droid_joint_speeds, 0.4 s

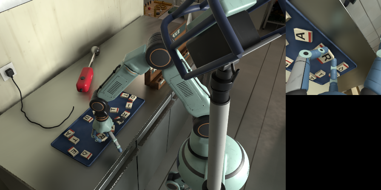R joints -11 19 115 -2 37 -80, 419 87 51, 2 1 -100, -3 100 1, 92, tips 0 -24 146, 98 57 127, -21 13 147. Torso joints 268. Base. Camera 24 723 971, 22 -72 -66, -96 -29 -1

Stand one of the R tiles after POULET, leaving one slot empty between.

[0.70, -0.36, 0.21, 0.53, 0.18, 0.11, 0.45, 0.000, 0.000, 0.000, 0.000, 0.000, 0.000, 0.000, 0.000, 0.000, 0.000, 0.000, 0.000, 0.000]
